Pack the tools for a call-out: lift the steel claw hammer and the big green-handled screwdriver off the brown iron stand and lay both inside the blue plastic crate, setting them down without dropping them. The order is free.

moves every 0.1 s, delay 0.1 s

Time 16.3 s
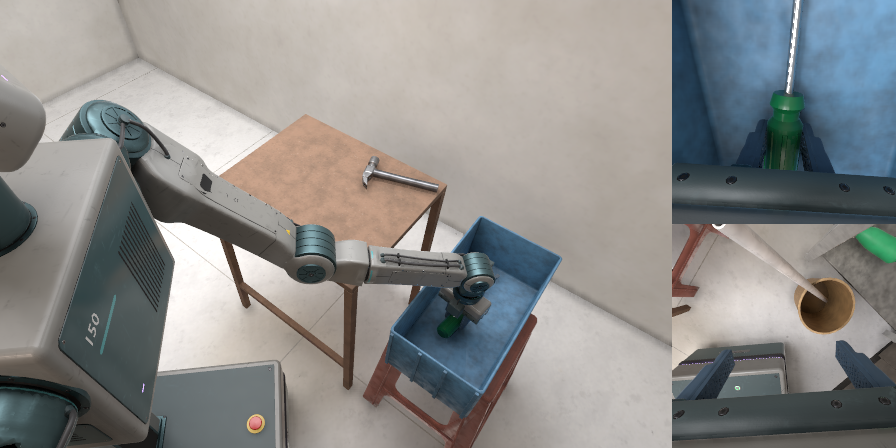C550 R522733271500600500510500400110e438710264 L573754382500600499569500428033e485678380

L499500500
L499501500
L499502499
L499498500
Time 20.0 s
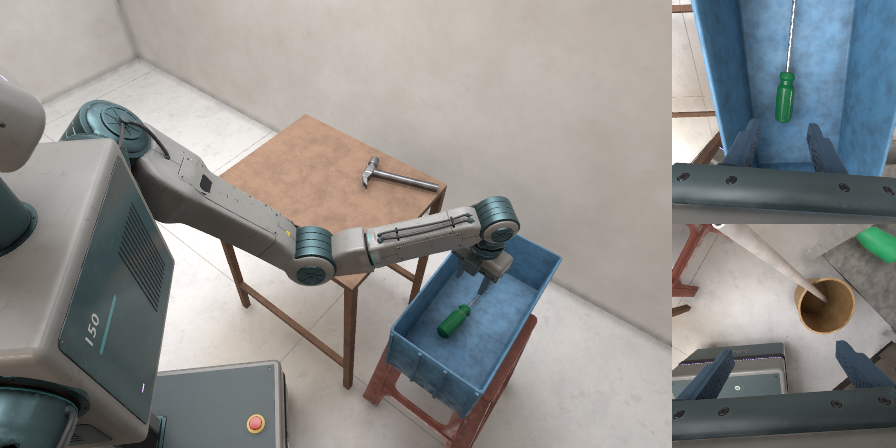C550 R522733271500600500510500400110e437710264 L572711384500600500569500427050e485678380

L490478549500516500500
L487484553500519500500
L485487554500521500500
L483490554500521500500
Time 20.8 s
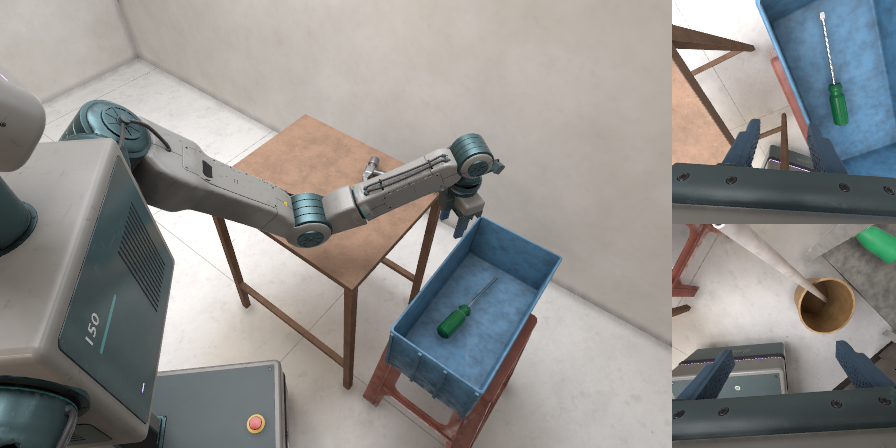C550 R522733271500600500510500400110e437710264 L564701417500600499534499406050e481678404

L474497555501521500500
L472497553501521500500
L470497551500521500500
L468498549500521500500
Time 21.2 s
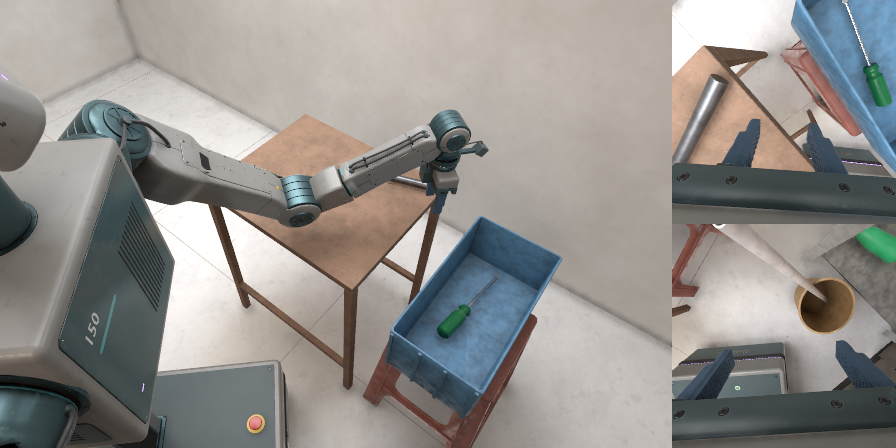C550 R522733271500600500510500400110e437710264 L556700436500600500510500401050e474678419

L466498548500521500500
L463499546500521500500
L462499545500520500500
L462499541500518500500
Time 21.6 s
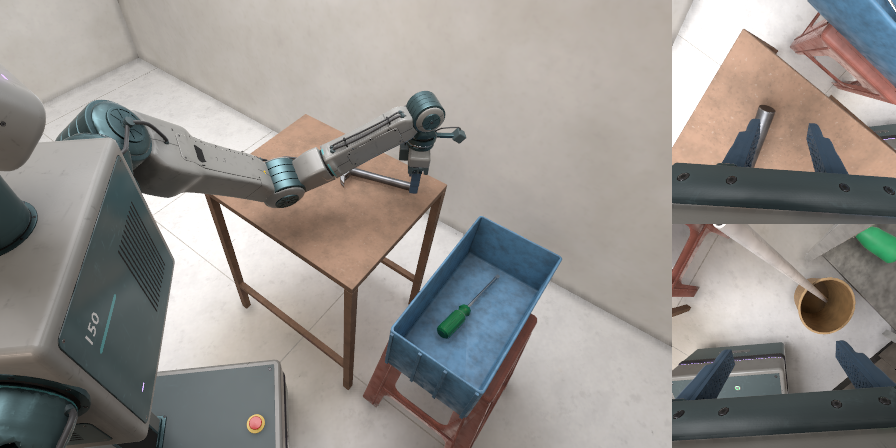C550 R522733272500600500510500400110e437710264 L545700453500600500486500401050e464678433

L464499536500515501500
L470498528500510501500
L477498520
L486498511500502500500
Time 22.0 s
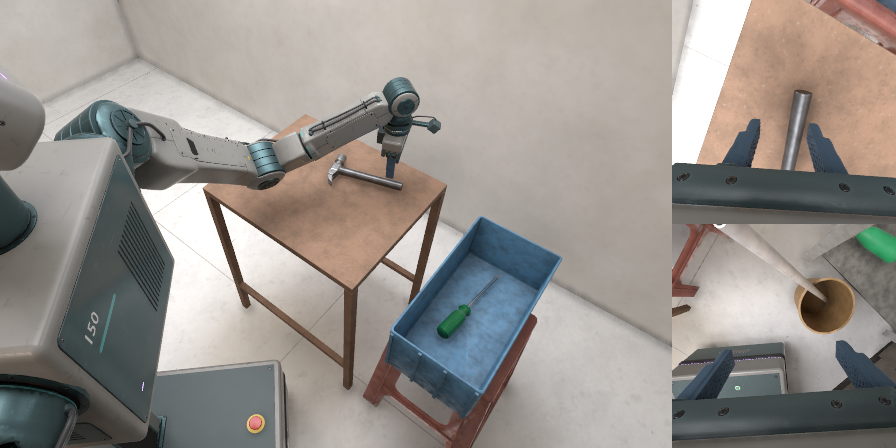C550 R522733272500600500510500400110e437710264 L534700466499600500467500405050e452676445

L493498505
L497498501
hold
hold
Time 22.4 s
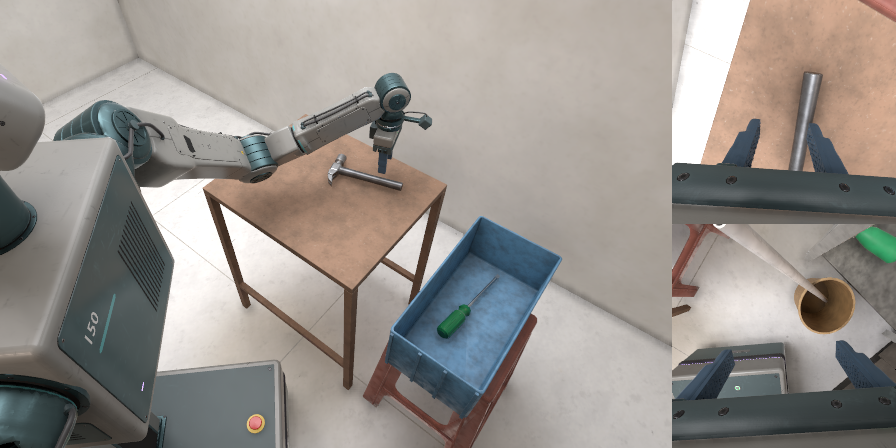C550 R522733272500600500510500400110e437710264 L530700469499600500466499406050e448675449

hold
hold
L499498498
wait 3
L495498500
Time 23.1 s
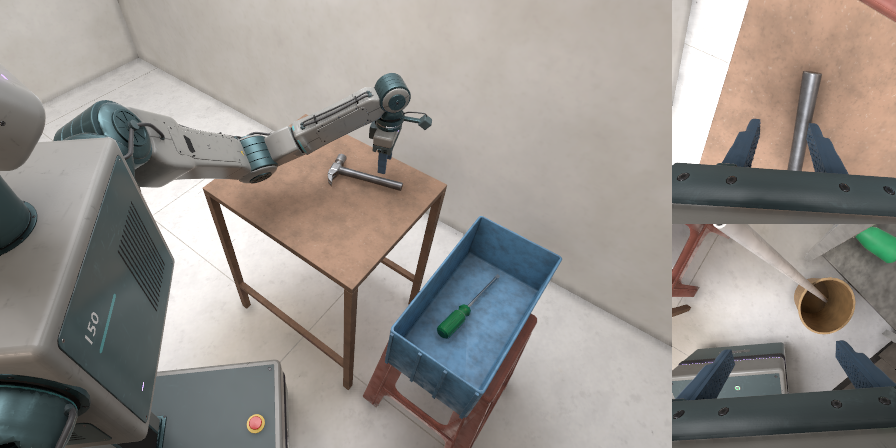C550 R522733272500600500510500400110e437710264 L530700469499600500466499406050e448676449

L488498500
L479499500
L472499500500501500500
L465501501
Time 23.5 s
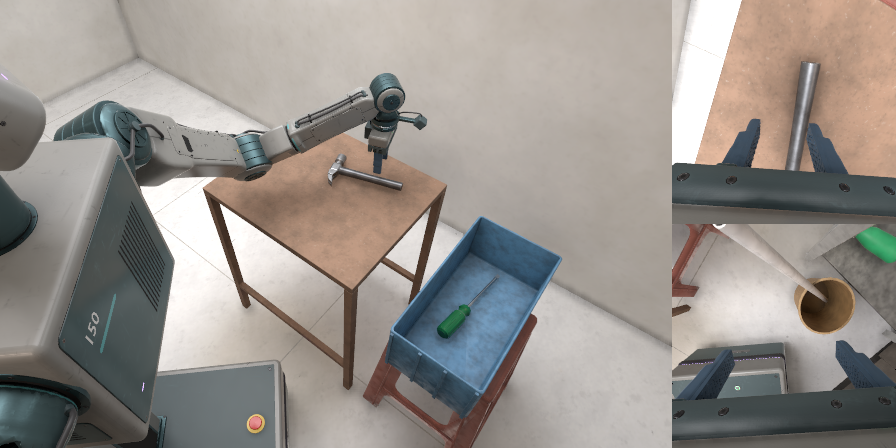C550 R522733272500600500510500400110e437710264 L526700469499600500466500406050e445676451

L461503502500501500500
L461504501500501500500
L465505500
L472506499500501500500
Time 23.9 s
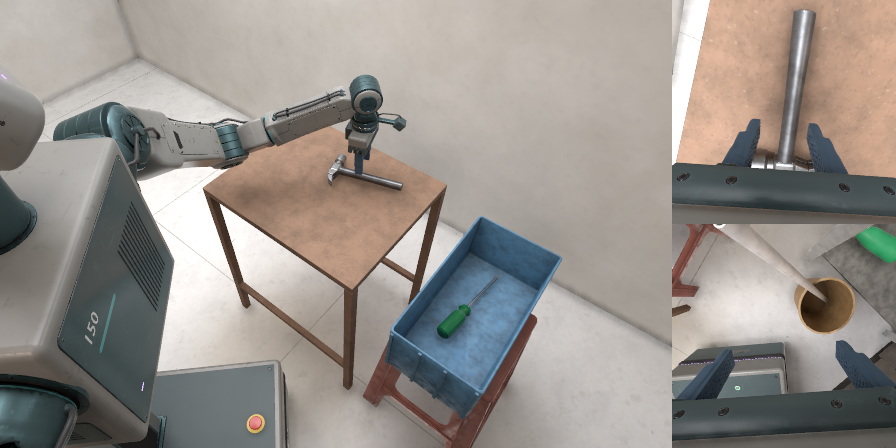C550 R522733272500600500510500400110e437710264 L514702470500600500464500407050e430673458

L480506499500501500500
L489504499
hold
hold
